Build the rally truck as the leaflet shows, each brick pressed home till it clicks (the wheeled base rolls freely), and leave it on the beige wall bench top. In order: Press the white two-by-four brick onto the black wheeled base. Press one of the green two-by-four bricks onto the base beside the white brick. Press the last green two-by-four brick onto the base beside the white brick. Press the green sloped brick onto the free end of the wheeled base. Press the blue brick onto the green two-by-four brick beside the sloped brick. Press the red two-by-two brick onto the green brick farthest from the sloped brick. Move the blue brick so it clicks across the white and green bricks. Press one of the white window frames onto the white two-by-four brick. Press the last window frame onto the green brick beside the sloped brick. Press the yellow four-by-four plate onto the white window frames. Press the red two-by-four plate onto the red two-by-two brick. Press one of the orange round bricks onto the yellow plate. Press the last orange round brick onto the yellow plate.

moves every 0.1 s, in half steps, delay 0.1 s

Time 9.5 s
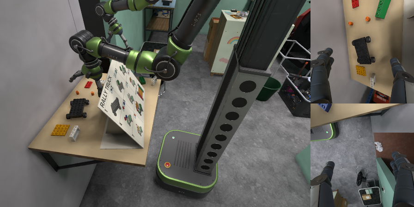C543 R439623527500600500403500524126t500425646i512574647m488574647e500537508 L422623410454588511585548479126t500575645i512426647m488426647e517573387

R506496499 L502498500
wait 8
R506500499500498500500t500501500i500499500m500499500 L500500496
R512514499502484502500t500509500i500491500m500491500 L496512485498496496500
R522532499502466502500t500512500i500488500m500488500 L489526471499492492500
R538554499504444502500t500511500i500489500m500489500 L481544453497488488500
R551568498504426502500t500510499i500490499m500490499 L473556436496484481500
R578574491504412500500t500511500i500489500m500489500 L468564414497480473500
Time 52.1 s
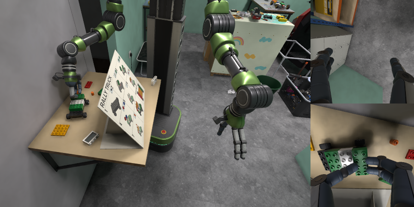C543 R402645418499600499484501599015t500483629i512515631m488515630e442576510 L580634344505594466486534593126t500575645i512426647m488426647e567553430

R500506500
R498506501
R500506503
R501510504
R502514506
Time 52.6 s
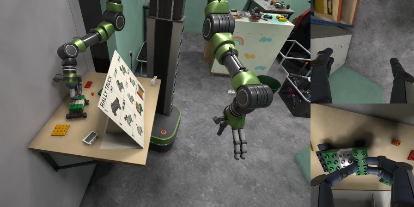C543 R402647417499600499484501599015t500483629i512515631m488515630e442576510 L580634344505594466486534593126t500575645i512426647m488426647e567553430

R501518507
R502524509503500500500
R503528510
R503532510504500499500
hold
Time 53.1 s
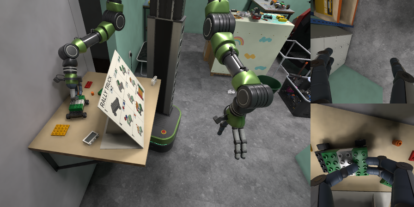C543 R402648417498600499484501599015t500483628i512515630m488515630e441576509 L580634345505594466486535593126t500575645i512426647m488426647e567553430

R503528510
hold
hold
R502510509t500503500i500497500m500497500
R499496506502500499500t500501500i500499500m500499500
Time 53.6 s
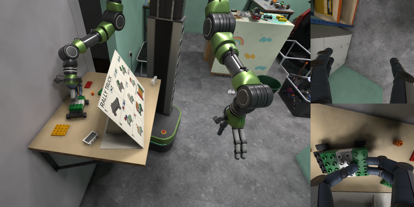C543 R402648417499600499484501599015t500483627i512516630m488516629e441576509 L580634345505594466486535593126t500575645i512426647m488426647e567553430

R500494503t500499500i500501500m500501500
R501492502
R504480505498498501500
R509468511498492501500t500502502i500497501m500497501
R526462526500472500500i500496501
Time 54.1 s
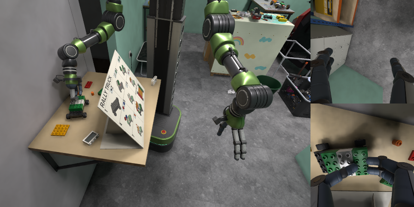C543 R402646417499600499483501599017t500483627i512516630m488516629e442576511 L580634344505594466486534593126t500575645i512426647m488426647e567553430

R542464543502450499500m500496501
R562482568502426499500t500504501i500496500m500496500
R573500585502408499500t500501500i500499500m500499500
R576516598502402499500t500503499i500497499m500498499
R572524599502404499500t500501500i500499500m500499500
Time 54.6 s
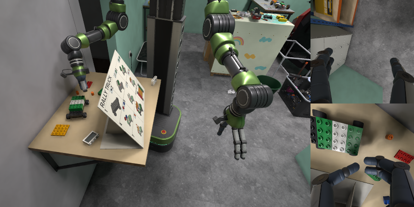C543 R414642430499600500440500580008t500486629i512512631m488512630e447578520 L580634344505594466486534593126t500575645i512426647m488426647e567553430

R560528588502418499500t500503499i500498499m500498499
R549528571502434499500t500500501i500499500m500500501
R531528545502458499500t500502499i500498499m500498499
R516526523502478499500t500500501i500500501m500500501
R505518509
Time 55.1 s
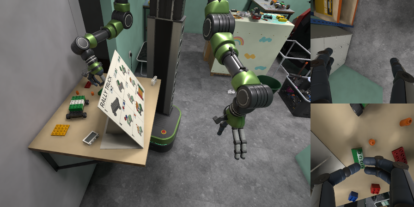C543 R425648445499600500409499541004t500488629i512509630m488510630e451579527 L580634344505594466486534593126t500575645i512426647m488426647e567553430

Ri500501501
hold
R500500503
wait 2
R500510503499498498500
R500518503
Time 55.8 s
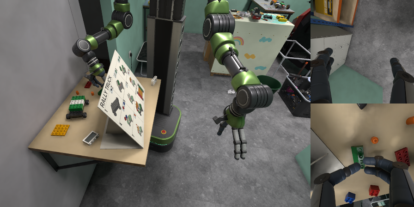C543 R425649445499600500408499539005t500488630i512510631m488511631e451579526 L580634344505594466486534593126t500575645i512426647m488426647e567553430

R500526503
R500528503
R498524501
R498518501
R498510501
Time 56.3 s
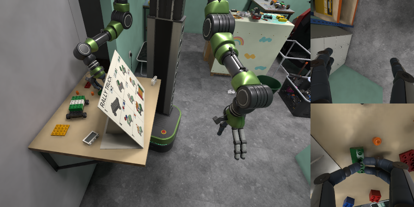C543 R425655445500600500408500538005t500488630i512510631m488511631e450579525 L580634344505594466486534593126t500575645i512426647m488426647e567553430

hold
hold
hold
Rt500504501i500495500m500495500
hold
Rt500504501i500495500m500495500
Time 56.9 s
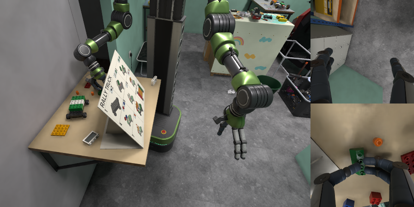C543 R425656445500600500408500538001t500490629i512508631m488509631e450579525 L580634344505594466486534593126t500575645i512426647m488426647e567553430

Rt500500499i500499499m500499499
Rt500502498i500497498m500498498
Rt500504497i500496497m500497497
Rt500504498
hold
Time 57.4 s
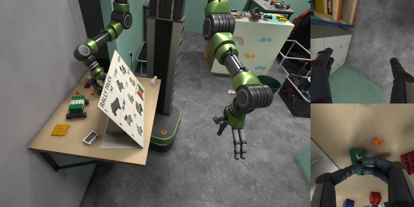C543 R425656445500600500408500538000t500491629i512508631m488508631e450579525 L580634344505594466486534593126t500575645i512426647m488426647e567553430

hold
R500498503
R500494503
R500484500500502500500t500503498i500497498m500498499
R500472497500504500500
R504460479500512500500
R506452459500522500500
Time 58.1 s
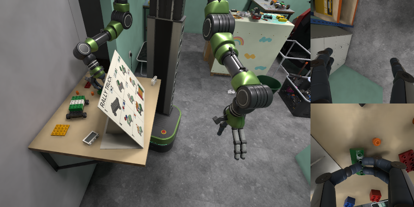C543 R425653445500600500408500540000t500491629i512508631m488507630e451579526 L580634344505594466486534593126t500575645i512426647m488426647e567553430

R506448428499538498500
R502444406497550500500
R488442389497560500500
R469440379498566501500
R445448377499570498500
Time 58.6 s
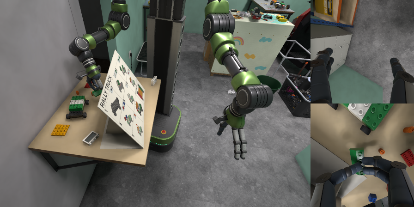C543 R424640424500600500430500571000t500491629i512508631m488507630e447578516 L580634344505594466486534593126t500575645i512426647m488426647e567553430

R430460382499570498500t500504498
R425480391499568498500
R428496401497564500500
R440510420498554501500i500496498
R455520438498542501500
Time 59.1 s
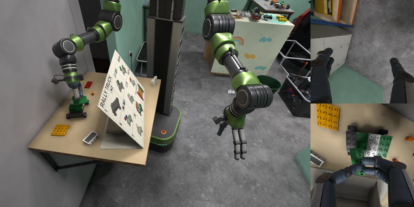C543 R409636400501600500472501596000t500491629i512508631m488507630e438572497 L580634344505594466486534593126t500575645i512426647m488426647e567553430

R473526463498526501500
R486526486
R496518498
hold
hold
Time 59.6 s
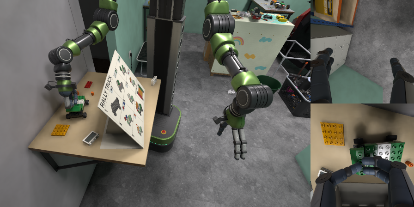C543 R406641395500600499483501599000t500491629i512508631m488507630e436569492 L580634344505594466486534593126t500575645i512426647m488426647e567553430

hold
hold
R498500504497498500500
R497502505493498498500
R497506505493498498500
R498512504
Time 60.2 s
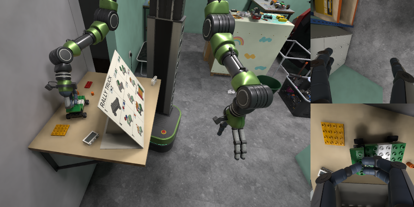C543 R406641395501600496482504598000t500491629i512508631m488507630e436570493 L580634344505594466486534593126t500575645i512426647m488426647e567553430

R500514503
R500514503
R500512503
R498510504
R499510506
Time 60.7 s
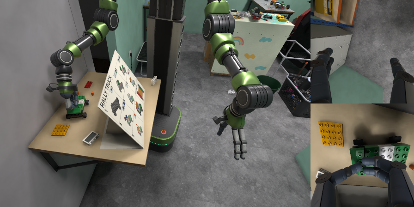C543 R405644395501600496481504598000t500491629i512508631m488507630e436570492 L580634344505594466486534593126t500575645i512426647m488426647e567553430

R498508507
R499508506
R501506504
R500506503
R500506503
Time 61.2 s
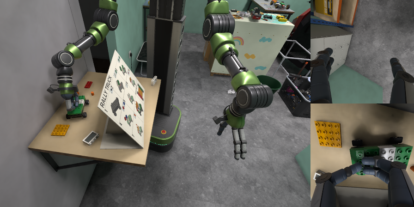C543 R405646396501600496482504598000t500491629i512508631m488507630e436570492 L580634344505594466486534593126t500575645i512426647m488426647e567553430

R500508503507500502500
R501512504517500505500
R501516504524500504500
R502520506527500504500
R501520507520500502500
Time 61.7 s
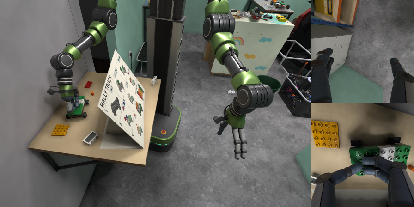C543 R405647396498600506482494598000t500491628i512508631m488508630e435566486 L580634345505594466486534593126t500575645i512426647m488426647e567553430

hold
hold
hold
hold
hold
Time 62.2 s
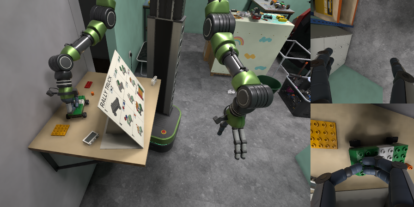C543 R405647396498599510481489598000t500492627i512509631m488509630e434565484 L580634345505594466486535593126t500575645i512426647m488426647e567553430

hold
hold
hold
hold
R500516510m500496499
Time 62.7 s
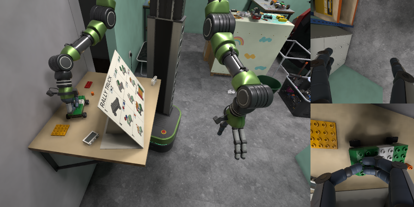C543 R405647396498599510481489598000t500492627i512509631m488509630e434565484 L580634344505594466486534593126t500575645i512426647m488426647e567553430

R501506507t500501500i500498499m500498499
R500496503500500500500t500499500i500500501m500500501
R500492503t500498500i500502500m500502500
Rt500497500i500503500m500503500
R500490503t500494501i500507500m500507500
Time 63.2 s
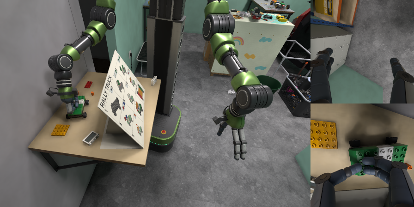C543 R405647396498599510481489598003t500490627i512510631m488510630e435566485 L580634344505594466486534593126t500575645i512426647m488426647e567553430

R501490504t500485501i500514500m500514500
R499490508506500501500t500487501i500513500m500513500
R499494511513500503500t500490501
R497494513517500502500
R497494513518500503500
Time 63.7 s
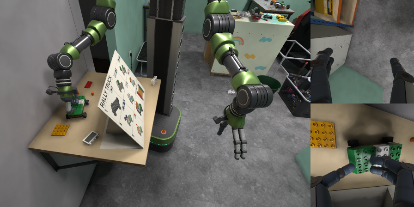C543 R405645397497599516482484597031t500475629i512524631m488524630e435565483 L580634344505594466486534593126t500575645i512426647m488426647e567553430

R496492514518500503500
R498494514518500503500
R499498511
R499506508
R499516506503500500500
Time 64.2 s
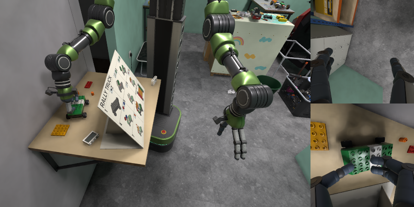C543 R405645399495596526482473595033t500475629i512524631m488524630e434562480 L580634344505594466486534593126t500575645i512426647m488426647e567553430

R501522504
R501526507
R500530510t500496503
R502532512t500493505
R503532513504500499500t500490507
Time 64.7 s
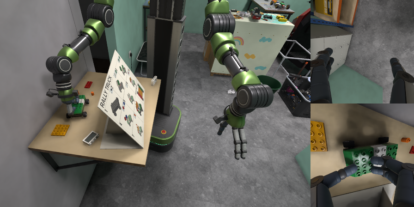C543 R405647399495596526482473595025t500483624i512524631m488524630e433561478 L580634345505594466486534593126t500575645i512426647m488426647e567553430

R503530513t500487508
Rt500484509
Rt500482510
Rt500480511
Rt500477511
